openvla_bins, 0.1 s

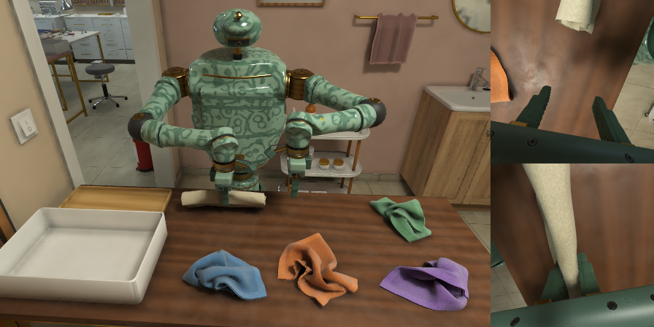R -62 116 1037, 1 85 52, -7 52 -85, 17. L 154 76 1017, 0 86 51, 7 -51 86, 60. Base. Camera 686, 0 -86 -51

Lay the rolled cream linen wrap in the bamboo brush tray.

128 123 125 128 128 128 36 128 128 128 128 128 128 139 128 128 128
